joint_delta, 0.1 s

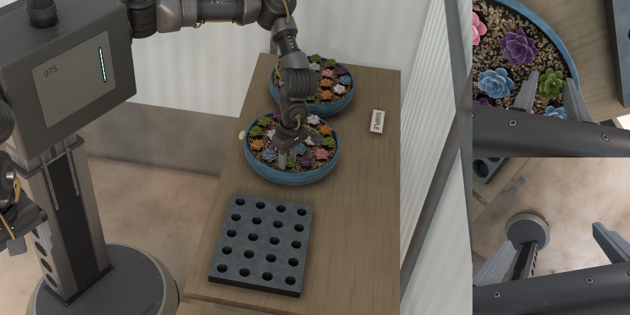R joints -29 141 36 98 -77 42 132, 482 -411 485, 0 0 -100, 0 -100 0, 110. L joints 85 59 -114 98 -62 -6 122, 456 447 82, 0 -1 -100, -12 -99 1, 35. Torso joints 825. Base. Camera 1128 -640 1289, -45 57 -69, 77 64 2

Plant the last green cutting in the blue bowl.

L499500500502500495502499 B500500500
